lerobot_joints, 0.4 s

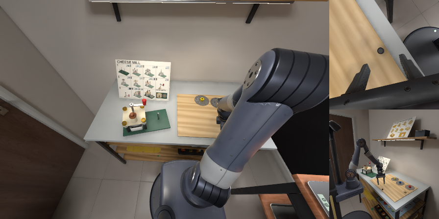R joints 22 27 112 -32 45 -70, 342 -207 75, -13 -35 -93, -95 32 1, 65. Torso joints 521. Base. Camera 16 155 680, 62 2 -78, 3 -100 0
{"j1.pos": 22.4, "j2.pos": 26.8, "j3.pos": 111.9, "j4.pos": -32.0, "j5.pos": 45.2, "j6.pos": -70.2, "grip.pos": 59, "t1.pos": 520.6, "forward.pos": 0.0, "left.pos": 0.0, "turn_left.pos": 0.0}

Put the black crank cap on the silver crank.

{"j1.pos": 28.2, "j2.pos": 29.0, "j3.pos": 112.1, "j4.pos": -35.5, "j5.pos": 38.6, "j6.pos": -77.2, "grip.pos": 59, "t1.pos": 520.6, "forward.pos": 0.0, "left.pos": 0.1, "turn_left.pos": 0.0}
